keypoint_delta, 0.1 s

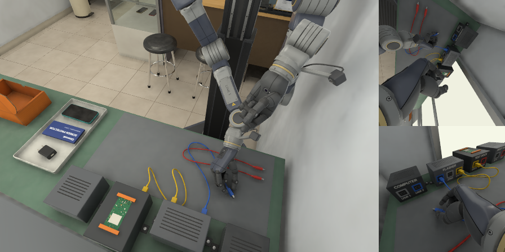R 155 677 268, 29 71 -64, -90 -4 -44, 8, tips 15 30 124, 16 63 125, 6 44 74, -10 40 66, -22 39 59. L 144 368 301, -72 7 -69, -5 -100 -5, 8, tips 15 -30 124, 16 -64 125, 6 -44 74, -10 -41 66, -21 -40 59. Base. Camera 706, 2 78 62, 100 -3 0

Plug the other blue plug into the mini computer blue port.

R500509500504500501496499497t500500500i500500501m500500500r500500500l500500500 L500500500t500500500i500500500m500500500r500500500l500500500
